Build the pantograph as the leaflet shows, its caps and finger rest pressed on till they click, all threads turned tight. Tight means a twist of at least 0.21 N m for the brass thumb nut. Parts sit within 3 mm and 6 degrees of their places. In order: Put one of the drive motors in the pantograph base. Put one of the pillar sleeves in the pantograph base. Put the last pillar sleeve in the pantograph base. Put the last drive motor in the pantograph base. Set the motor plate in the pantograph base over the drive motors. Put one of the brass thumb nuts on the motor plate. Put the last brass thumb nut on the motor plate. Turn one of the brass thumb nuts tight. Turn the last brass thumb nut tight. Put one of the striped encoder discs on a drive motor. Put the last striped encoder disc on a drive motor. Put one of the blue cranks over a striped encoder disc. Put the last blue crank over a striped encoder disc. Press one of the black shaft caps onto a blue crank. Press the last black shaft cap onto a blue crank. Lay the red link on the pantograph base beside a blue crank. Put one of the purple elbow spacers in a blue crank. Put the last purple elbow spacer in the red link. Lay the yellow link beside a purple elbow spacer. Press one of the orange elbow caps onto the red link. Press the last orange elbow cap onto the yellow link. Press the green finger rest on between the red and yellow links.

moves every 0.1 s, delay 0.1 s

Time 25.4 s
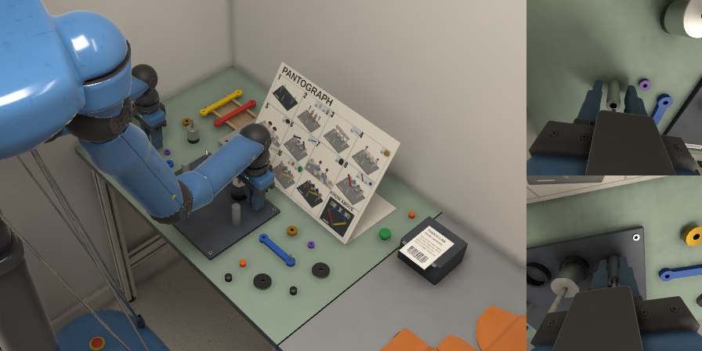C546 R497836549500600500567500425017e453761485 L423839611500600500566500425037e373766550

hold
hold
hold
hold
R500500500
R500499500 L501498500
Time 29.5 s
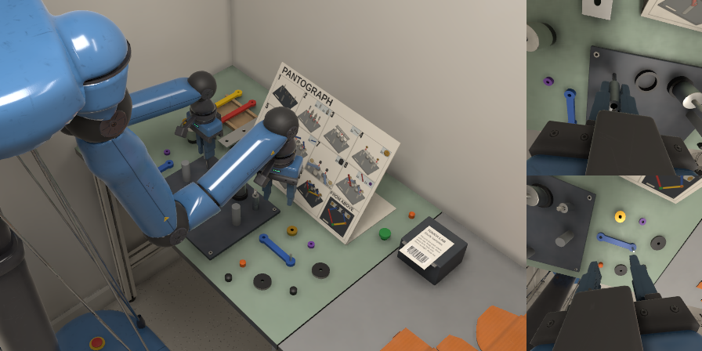C546 R511800522500600500595500469046e452764473 L463829587500600500566500425018e392761552

L500522500
L499516500
L499509500
L500504499
hold
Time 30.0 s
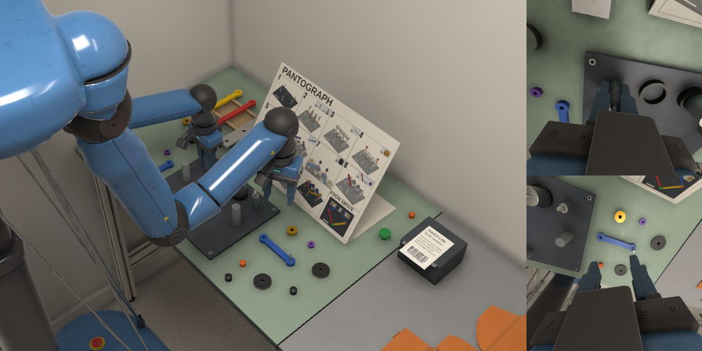C546 R511800522500600500595500469046e452764473 L463837587500600500566500425018e393761553

hold
L499500500
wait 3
L499501500
hold
hold
L499501500500500500513
hold
hold
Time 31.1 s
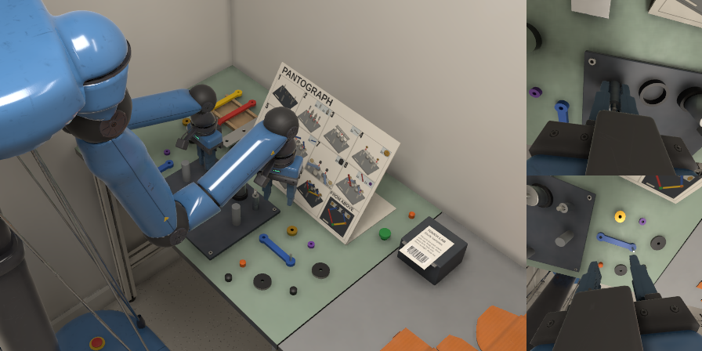C546 R511800522500600500595500469046e452764472 L463837586500600500566500425030e393761553

L500500500
hold
hold
L500497500
L500492500
L500482500
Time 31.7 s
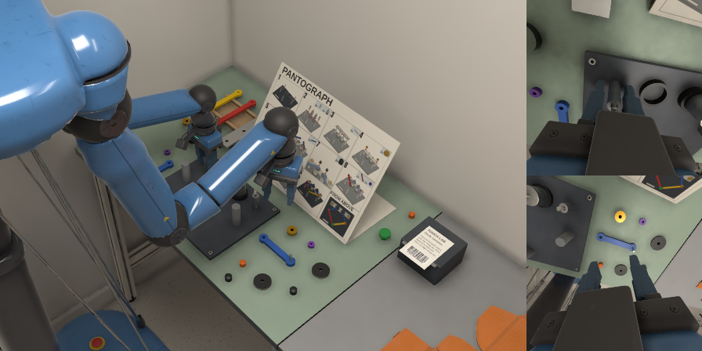C546 R511800522500600500595500469046e452764473 L463836586500600500566500425031e392761552

L500470500
L498464505
L494465513
L490474525500500501523
L486488537
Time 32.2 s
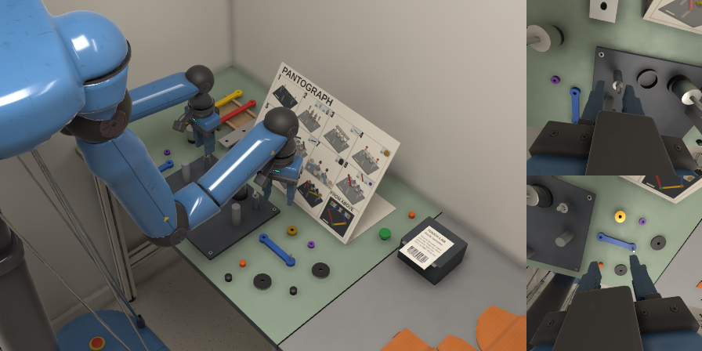C546 R511800521500600500595500469046e452764472 L461819591501600500566500425031e391761554

L484497543
R500500500 L483500543
L485500538
L488499531
L490499522
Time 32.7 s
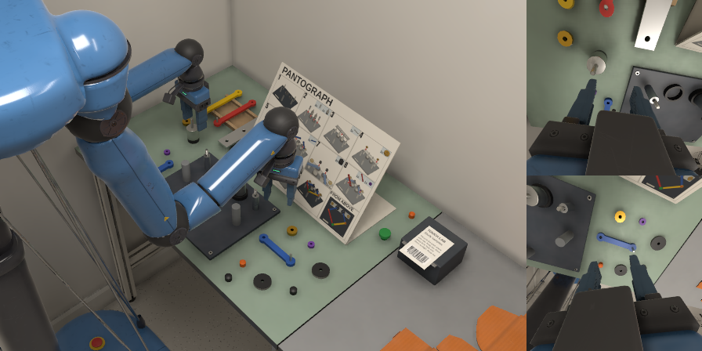C546 R511800522500600500595500469046e452765472 L453818613500600500566500425054e392759563

L494499514
L497500508
hold
hold
hold
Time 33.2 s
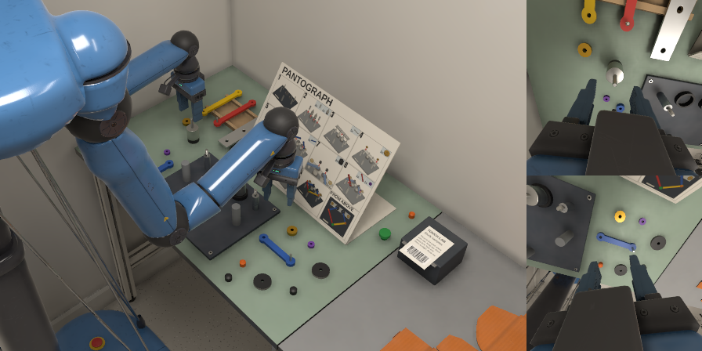C546 R511800522500600500595500469046e452765472 L451818618500600500566500425054e392758565

hold
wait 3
L500505499
L500513499
L500524500
L501532500
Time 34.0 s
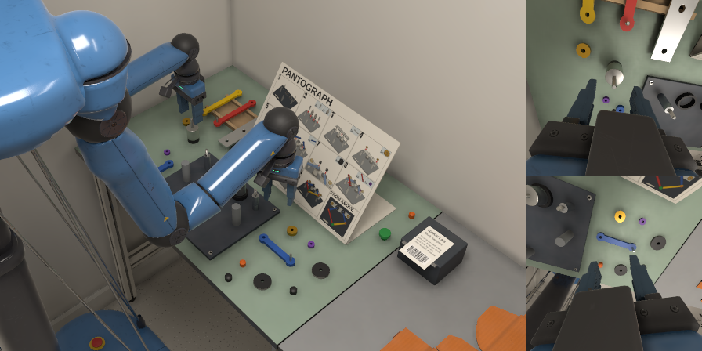C546 R511800521500600500595500469046e452765472 L451822618500600500566500425054e392758565

L500532500
L500526500
L500518500
L500511500
L500505500
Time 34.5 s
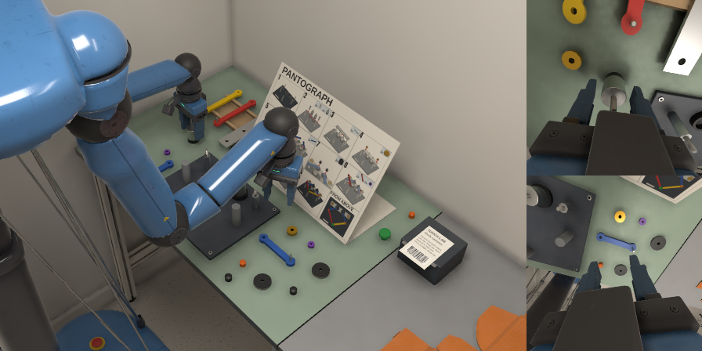C546 R511800522500600500595500469046e452765472 L451837618500600500566500425054e394757567

hold
L500499500
L500499500500500500460
L500499500500500500460
L500500500500500500460
hold
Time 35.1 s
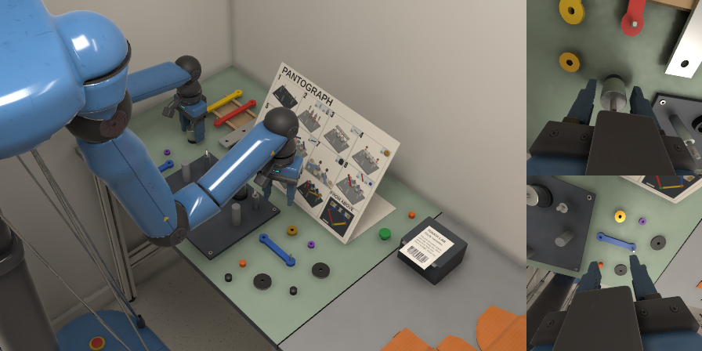C546 R511800522500600500595500469046e452765472 L451837618500600500566500425045e394756567

L500499500500500500460
L500499500500500500466
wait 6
L501492499
L502485496
L506477487
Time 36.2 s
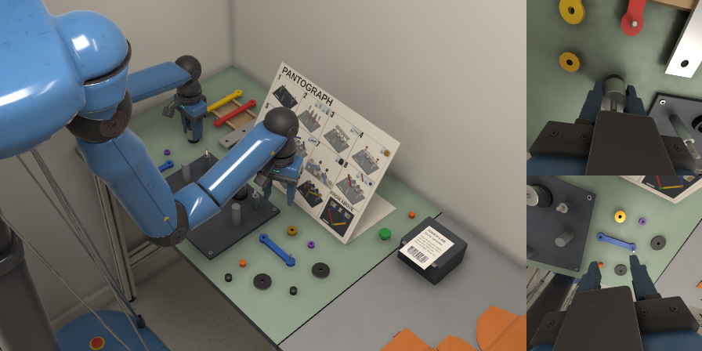C546 R511800522500600500595500469046e452765472 L452835618500600500567500425035e394757566

L511470478
L515467471
L517467467
L519468465
L520472463
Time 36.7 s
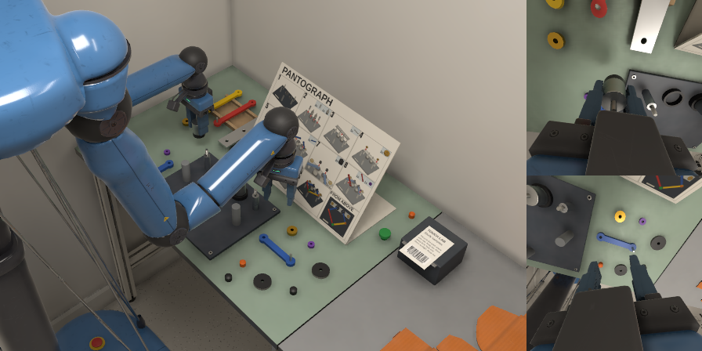C546 R511800521500600500595500469046e452764472 L459819604500600501566501425035e393760558

L521482460
L522493458
L521505462
L517513469
L511516479
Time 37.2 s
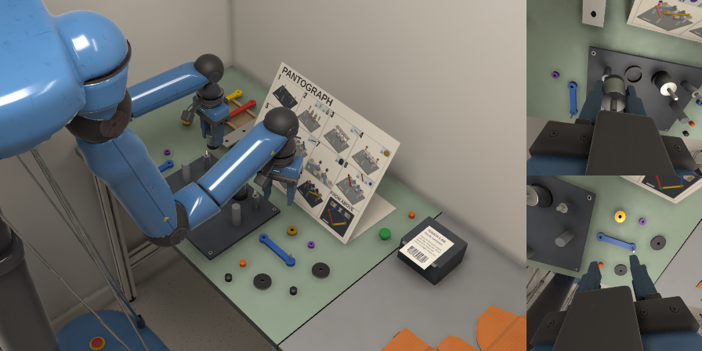C546 R511800521500600500595500469046e452765472 L471815581499600501566501425035e397759552

L507515488
L504514492
L503513493
L504513493500500499500
L504513493
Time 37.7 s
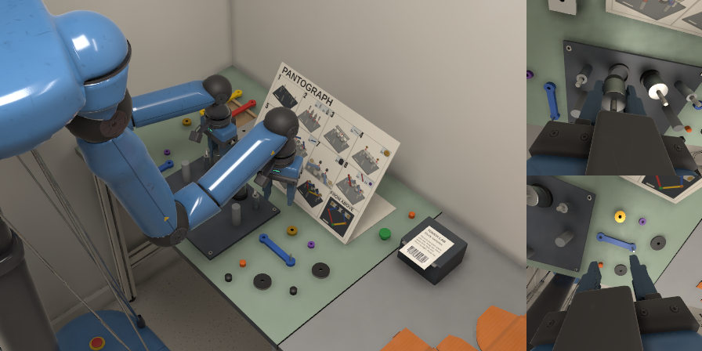C546 R511800522500600500595500469046e452765472 L474823576500600500567500425035e399759550

L502512496
L500510499
L499505500
L499501500
hold
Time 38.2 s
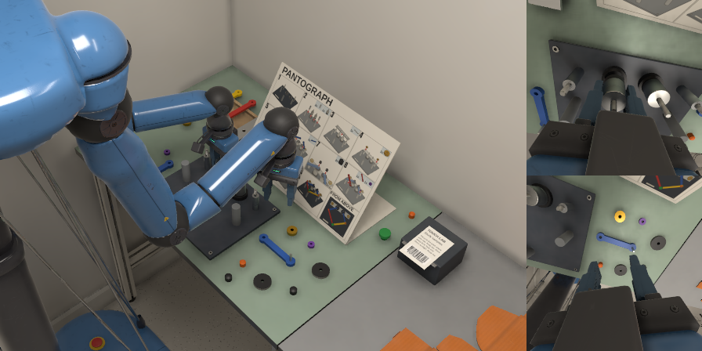C546 R511800522500600500595500469046e452765472 L474829575500600500567500425035e399759550

hold
L500502499
L500505499
L500506499
L500505500
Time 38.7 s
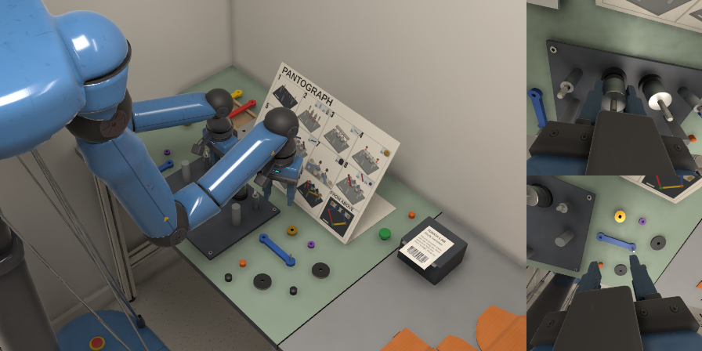C546 R511800522500600500595500469046e452765472 L474831574500600500567500425035e399758550

L500505500
L499505500
L499506499
L499508499
L501504500
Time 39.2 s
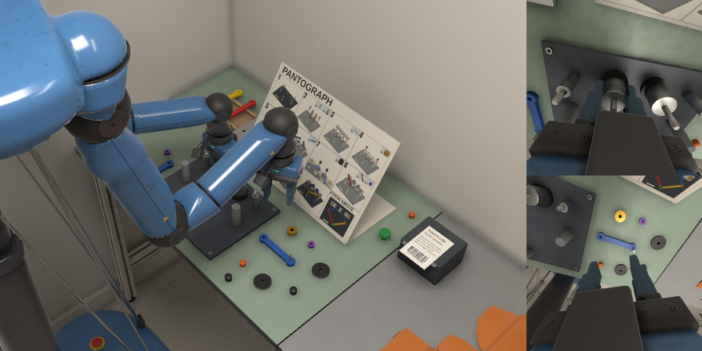C546 R511800521500600500595500469046e452765472 L474834574500600500567500425035e400758550

hold
hold
hold
L500500500500500500513
L500500500
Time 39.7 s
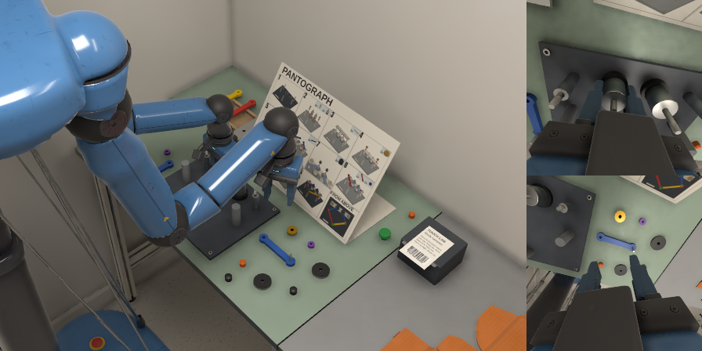C546 R511800521500600500595500469046e452764472 L474835574500600500567500425035e400758550

hold
hold
hold
hold
L499496500
L499489500
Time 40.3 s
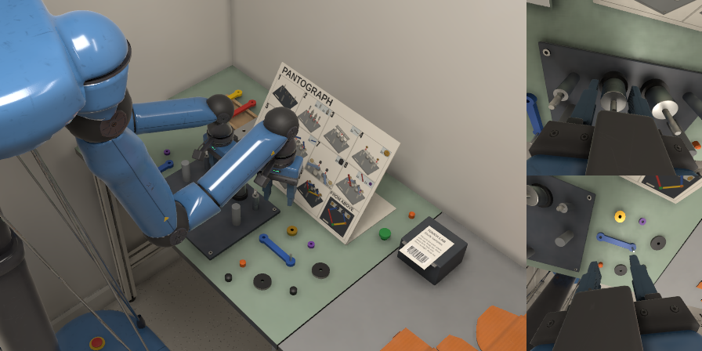C546 R511800521500600500595500469046e452765472 L474835574500600500567500425048e400758550

L500478500
L500465500
L501458506
L503459518500499500500
L506466532500499500517
